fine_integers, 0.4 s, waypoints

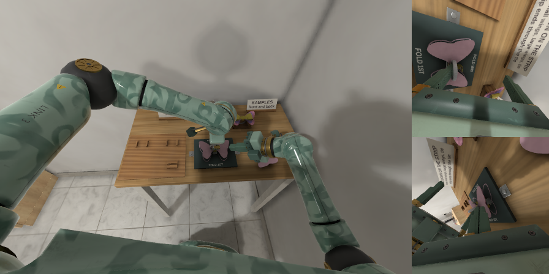R 477 -55 58, 27 78 -57, -20 -53 -82, 0. L 528 25 69, 45 8 -89, 87 16 46, 110. Base. Head 7 53. Camera 140 9 559, 60 7 -80, 12 -99 0
47687,-5496,5756,-21472,3741,-1852,31,52825,2456,6932,17874,21377,5179,10968,0,0,0,1235,9271

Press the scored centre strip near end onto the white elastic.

47898,-4680,5212,-21491,3779,-1896,516,52837,2450,6752,17838,21353,5228,11000,6,-1,1,1213,9264
